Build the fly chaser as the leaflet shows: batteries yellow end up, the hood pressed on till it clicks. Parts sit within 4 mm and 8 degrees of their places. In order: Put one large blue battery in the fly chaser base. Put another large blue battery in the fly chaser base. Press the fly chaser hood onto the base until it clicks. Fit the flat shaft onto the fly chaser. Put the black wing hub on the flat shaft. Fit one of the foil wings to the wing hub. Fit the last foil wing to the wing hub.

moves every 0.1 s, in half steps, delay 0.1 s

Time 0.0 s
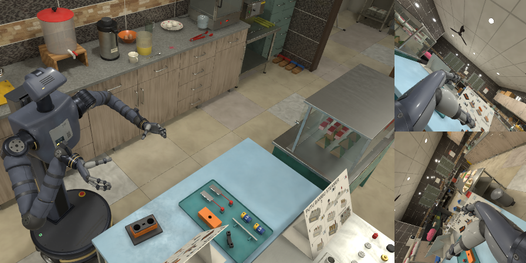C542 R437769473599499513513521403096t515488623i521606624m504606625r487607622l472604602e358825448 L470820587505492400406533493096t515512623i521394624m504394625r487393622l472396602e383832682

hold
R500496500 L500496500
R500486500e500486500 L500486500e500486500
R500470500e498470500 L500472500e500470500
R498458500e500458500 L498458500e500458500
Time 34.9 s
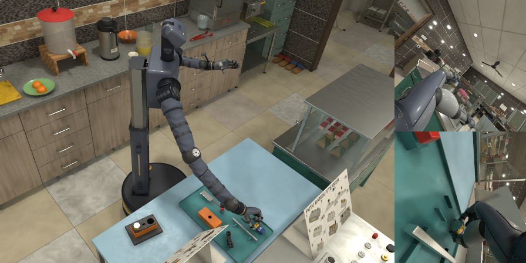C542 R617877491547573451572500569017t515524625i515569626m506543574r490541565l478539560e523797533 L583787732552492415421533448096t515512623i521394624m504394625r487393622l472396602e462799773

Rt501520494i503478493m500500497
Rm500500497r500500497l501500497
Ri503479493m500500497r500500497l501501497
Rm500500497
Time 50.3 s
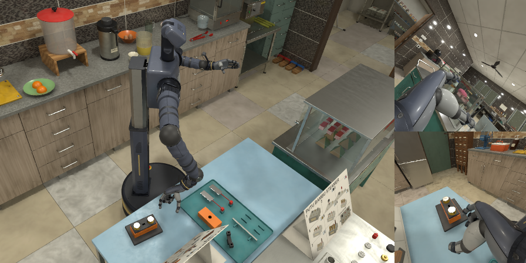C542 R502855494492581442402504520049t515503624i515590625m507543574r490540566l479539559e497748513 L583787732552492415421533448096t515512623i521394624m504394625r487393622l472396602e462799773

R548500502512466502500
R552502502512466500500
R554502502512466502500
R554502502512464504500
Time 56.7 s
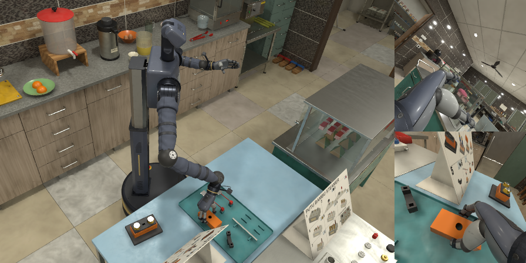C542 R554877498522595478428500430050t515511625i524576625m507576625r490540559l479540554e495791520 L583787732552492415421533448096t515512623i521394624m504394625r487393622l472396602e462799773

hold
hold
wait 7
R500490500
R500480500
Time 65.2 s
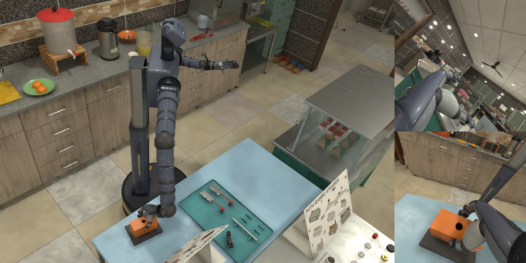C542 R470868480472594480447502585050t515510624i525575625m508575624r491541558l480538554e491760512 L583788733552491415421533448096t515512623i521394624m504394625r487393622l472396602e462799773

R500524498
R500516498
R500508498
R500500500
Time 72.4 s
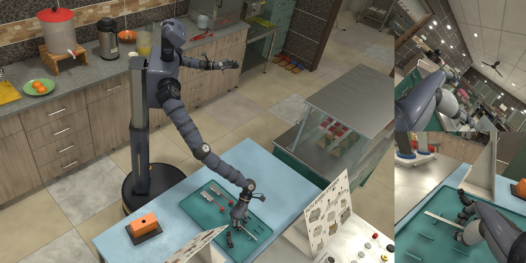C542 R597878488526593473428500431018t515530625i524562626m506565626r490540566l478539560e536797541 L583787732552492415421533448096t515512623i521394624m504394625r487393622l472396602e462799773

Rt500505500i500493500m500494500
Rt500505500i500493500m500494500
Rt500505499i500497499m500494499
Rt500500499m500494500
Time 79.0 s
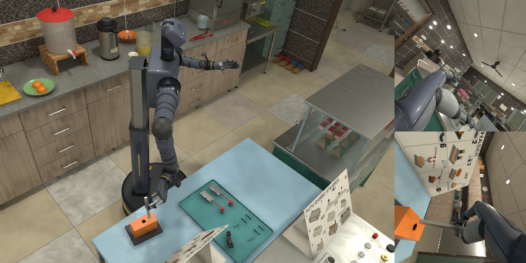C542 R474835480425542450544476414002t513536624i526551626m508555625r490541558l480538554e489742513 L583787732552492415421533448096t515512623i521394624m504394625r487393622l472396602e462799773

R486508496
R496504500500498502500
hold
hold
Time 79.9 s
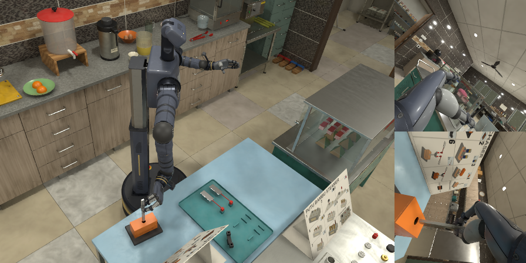C542 R472837479424538447548477415002t513536624i526551626m508555625r490541558l480538554e489745513 L583787732552492415421533448096t515512623i521394624m504394625r487393622l472396602e462799773

R500510500
R500510500
R500510500
R500510500
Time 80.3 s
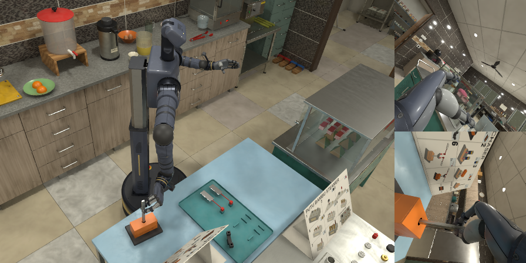C542 R472839479424537446549478416002t513536624i526551626m508555625r490541558l480538554e489747513 L583787732552492415421533448096t515512623i521394624m504394625r487393622l472396602e462799773

R500510500
R500510500
R500512500
R500512502
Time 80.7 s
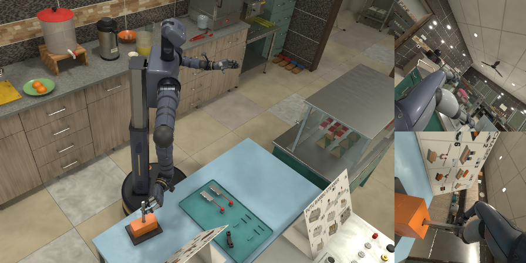C542 R472842479424537446549478416002t513536624i526551626m508555625r490541558l480538554e490750512 L583787732552492415421533448096t515512623i521394624m504394625r487393622l472396602e462799773

R500510502
R500510500
R500510500
R500510500
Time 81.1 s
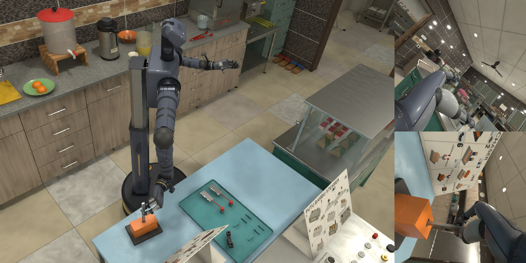C542 R472844479424537446549478416002t513536624i526551626m508555625r490541558l480538554e490752512 L583787732552492415421533448096t515512623i521394624m504394625r487393622l472396602e462799773

R500510500
R500510500
R500510500
R500512500
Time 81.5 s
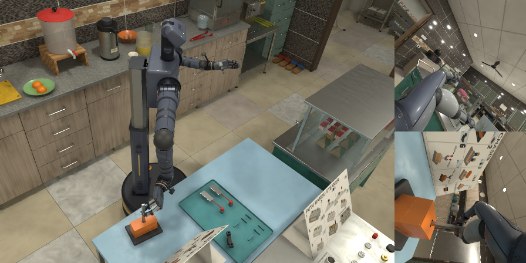C542 R472846479424537446549478416002t513536624i526551626m508555625r490541558l480538554e490755512 L583787732552492415421533448096t515512623i521394624m504394625r487393622l472396602e462799773

R500512502
R500510500
R500510500
R500510500
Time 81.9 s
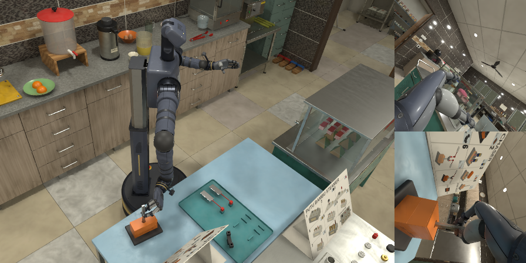C542 R472849479424537446549478416002t513536624i526551626m508555625r490541558l480538554e490757512 L583787732552492415421533448096t515512623i521394624m504394625r487393622l472396602e462799773

R500510500
R500510500
R500510500
R500510500
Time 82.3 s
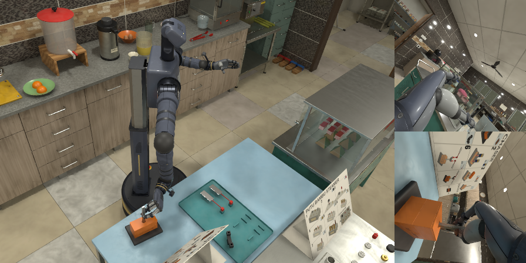C542 R472851479424537446549478416002t513536624i526551626m508555625r490541558l480538554e491759512 L583787732552492415421533448096t515512623i521394624m504394625r487393622l472396602e462799773

R500512502
R500512502
R500510500
R500508500
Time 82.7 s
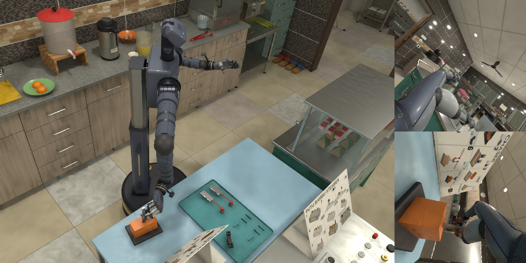C542 R472854479424537446549478416002t514536624i526551626m508555625r490541558l480538554e491762512 L583787732552492415421533448096t515512623i521394624m504394625r487393622l472396602e462799773

R500508500
R500506500
hold
hold
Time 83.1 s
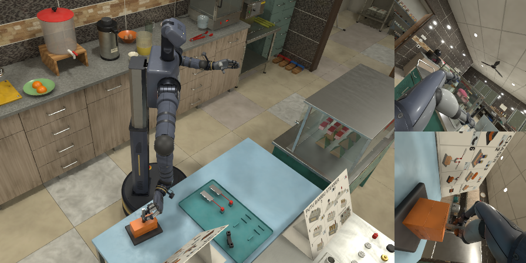C542 R472855479424537446549478416002t513536624i526551626m508555625r490541558l480538554e491764513 L583787732552492415421533448096t515512623i521394624m504394625r487393622l472396602e462799773

Rt503514495i498495498m499493497l500499500
R500500500t499500500i500501500m500499500l500500501
R500498500t500499500i500502501m500502500l500501500
Rt500498500i500503501m500503500l500501500
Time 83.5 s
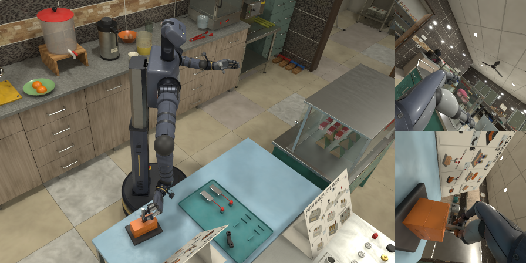C542 R472855479424537446549478416004t513533625i525551626m508555626r490541558l479538554e491763513 L583787732552492415421533448096t515512623i521394624m504394625r487393622l472396602e462799773

Rt501498499i501505501m500504499
Rt501494500i499511500m500507500r500500502l500500502
Rt501487500i500519500m499514500r500499504l500500503
Rt501491500i499513498m499511500
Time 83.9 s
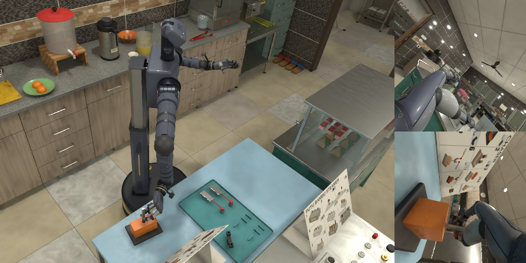C542 R472855479424537446549478416016t514529625i525558627m508562625r490541559l479539555e491763513 L583787732552492415421533448096t515512623i521394624m504394625r487393622l472396602e462799773

Rt501496500i499509499m499506500r500498503l500501503
Rt501501500r500500502l501500502
Rt501499500i500504500m500502500r500500502
R508494506i500503500m500503500r500500502l500500501
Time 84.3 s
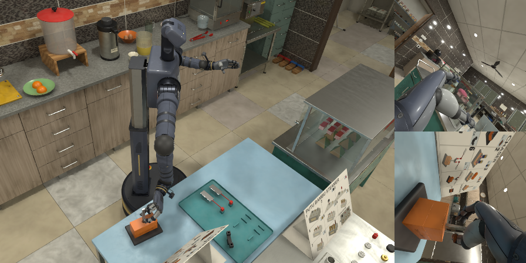C542 R472855479424537446549478416032t515523625i524570626m507570625r491539563l479539558e491763513 L583787732552492415421533448096t515512623i521394624m504394625r487393622l472396602e462799773

R516488512r500500502
R524480516
R526470518
R524460518r499501501
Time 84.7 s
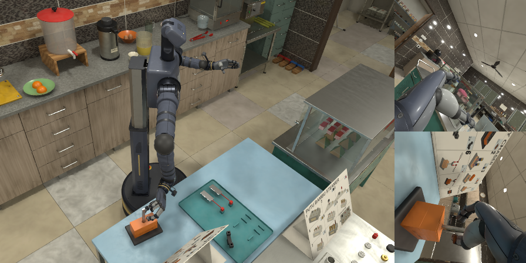C542 R476852482424538446549478416036t515521624i524573626m507573625r491539565l478539559e491761512 L583787732552492415421533448096t515512623i521394624m504394625r487393622l472396602e462799773

R522456516
R518458512r500501501
R510462508
R504478504
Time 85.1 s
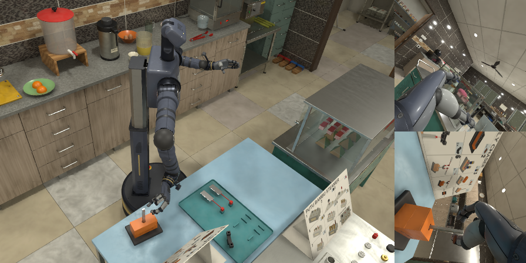C542 R480843485425538446549478416037t515521624i524573626m507573625r490540566l478539559e490754512 L583787732552492415421533448096t515512623i521394624m504394625r487393622l472396602e462799773

hold
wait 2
R504502500500500498500
R512508500500502492500
R526516502500504484500
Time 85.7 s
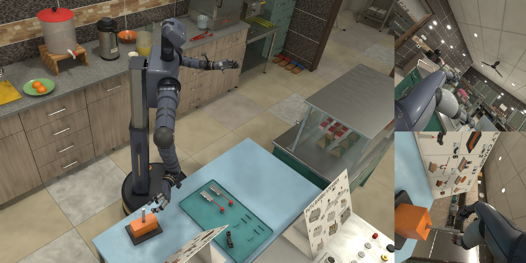C542 R481841485425538446549477416037t515521624i524573626m507573625r490540566l478539559e490752512 L583787732552492415421533448096t515512623i521394624m504394625r487393622l472396602e462799773

R540526504500504474500
R554534504500506464500
R568538507500508454500
R582542511500512446500
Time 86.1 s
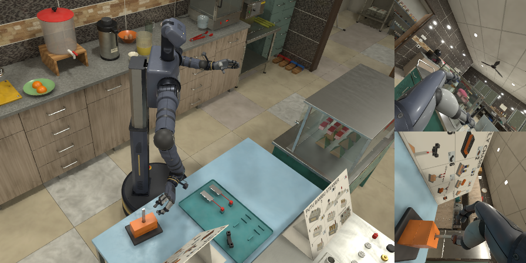C542 R489847486431551449541469414037t515521624i524573626m507573625r490540566l478539559e491755512 L583787732552492415421533448096t515512623i521394624m504394625r487393622l472396602e462799773

R596544515503516438500
R608544517503520432500
R618540519503524426500
R626536523507530418500e508540504
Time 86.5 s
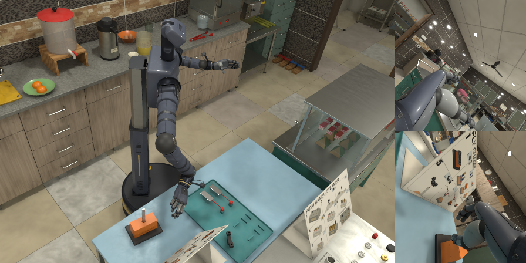C542 R510857489455578456513458410037t515521624i524573626m507573625r490540566l478539559e493761513 L583787732552492415421533448096t515512623i521394624m504394625r487393622l472396602e462799773

R634528523509536412500e508544506
R636518521511544410500e508546508
R642506519513550406500e510546510
R636498517517558406500e510548512
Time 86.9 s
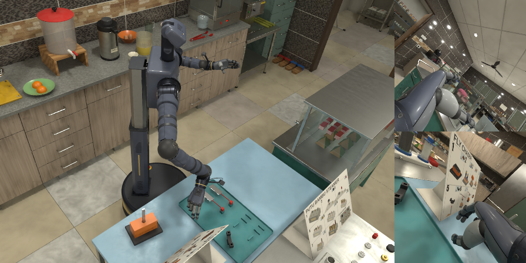C542 R541864494502595467464470412037t515521624i524573626m507573625r490540566l478539559e495771514 L583787732552492415421533448096t515512623i521394624m504394625r487393622l472396602e462799773

R630488511519564404500e510550514
R620478503523572406500e510548516
R606472495529578408500e508548518
R594470487533582410500e506548520
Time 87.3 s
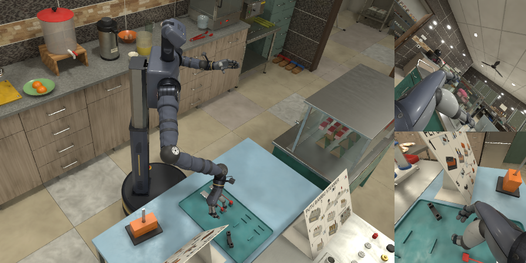C542 R571862497550580466423524441037t515521624i524573626m507573625r490540566l478539559e498783517 L583787732552492415421533448096t515512623i521394624m504394625r487393622l472396602e462799773

R576472481537586414500e504550522
R560472473539590418500e502546522
R544476466543594422500e502544524
R530484462547594428500e502542524
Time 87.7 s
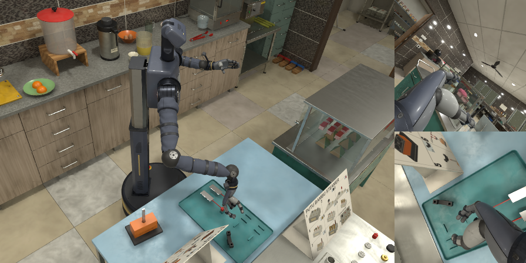C542 R589854492564552444439579505037t515521624i524573626m507573625r490540566l478539559e499793522 L583787732552492415421533448096t515512623i521394624m504394625r487393622l472396602e462799773

R514492460549592434500e498542526
R502500460551590438500e496542526
R494508462552588442500
R486514464552584448500
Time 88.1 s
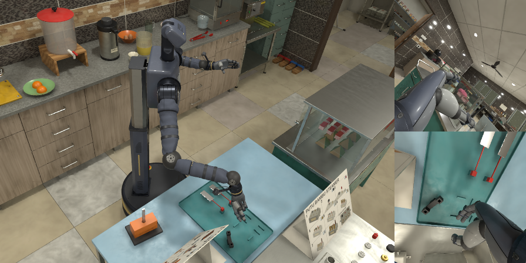C542 R592852482541550424507582557037t515521624i524573626m507573625r490540566l478539559e500803528 L583787732552492415421533448096t515512623i521394624m504394625r487393622l472396602e462799773

R480518468550580454500
R478522470548574458500
R476524474544568462500
R474526480542562468500
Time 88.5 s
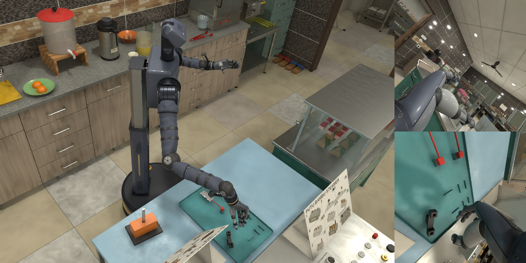C542 R588857475517569430568544559037t515521624i524573626m507573625r490540566l478539559e499810533 L583787732552492415421533448096t515512623i521394624m504394625r487393622l472396602e462799773

R476526484538554472500
R478524486532546476500
R480520488526538480500
R484516492520530486500
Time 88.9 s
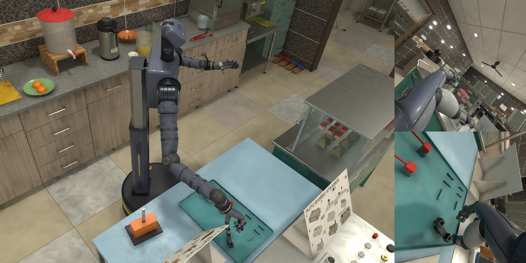C542 R582863472507585448594512533037t515521624i524573626m507573625r490540566l478539559e498815538 L583787732552492415421533448096t515512623i521394624m504394625r487393622l472396602e462799773

R486514494516522490500
R492506496510514494500
hold
hold
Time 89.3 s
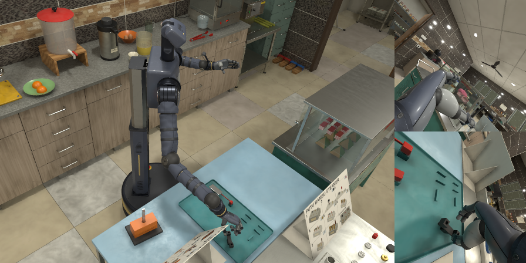C542 R579866471507591458599500516037t515521624i524573626m507573625r490540566l478539559e498817540 L583787732552492415421533448096t515512623i521394624m504394625r487393622l472396602e462799773

R500510498
R500518496
R500526496
R500528494498500498500
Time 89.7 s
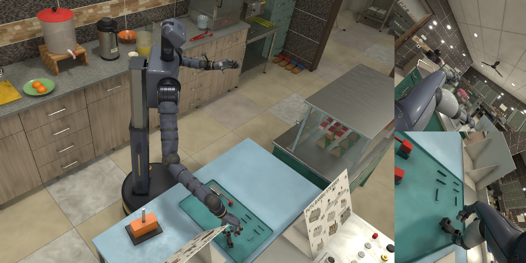C542 R579868470506591458599500516037t515521624i524573626m507573625r490540566l478539559e499817540 L583787732552492415421533448096t515512623i521394624m504394625r487393622l472396602e462799773

R500530494
R500530494
R502526494
R502520494
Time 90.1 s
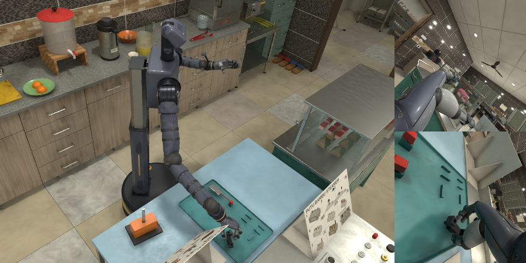C542 R579874469507590458599500516037t515521624i524573626m507573625r490540566l478539559e501817541 L583787732552492415421533448096t515512623i521394624m504394625r487393622l472396602e462799773

R500516496
R500510498
R500504500
hold
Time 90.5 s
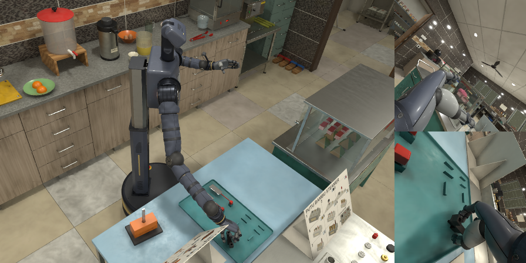C542 R580878468507590458599500516037t515521624i524573626m507573625r490540566l478539559e503816540 L583787732552492415421533448096t515512623i521394624m504394625r487393622l472396602e462799773

hold
Rt500505500i500494500m500495500
hold
Rt500505500i500494500m500495500
Rt500505500i500494500m500495500
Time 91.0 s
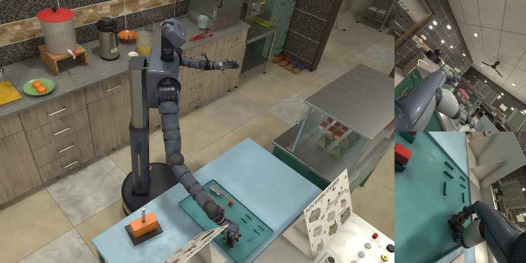C542 R580878468507590458599500516027t515526624i524567626m507568625r490540566l478539559e503816540 L583787732552492415421533448096t515512623i521394624m504394625r487393622l472396602e462799773

Rt500504500i500494500m500495500
Rt500504500i500494500m500495500
Rt500504500i500494500m500495500
Rt499500500i500499500m500495500
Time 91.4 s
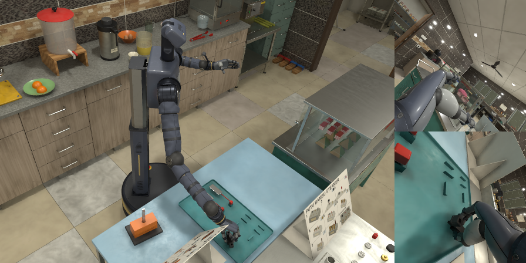C542 R580878468507590458599500516017t515529625i524561626m507563625r490540566l478539559e503816540 L583787732552492415421533448096t515512623i521394624m504394625r487393622l472396602e462799773

Rm500495500
Rt501510497i499494498m499497498r500500499
Rt502519494i498490497m499495497r500500497l501501498
Rt503525492i498487496m499492496
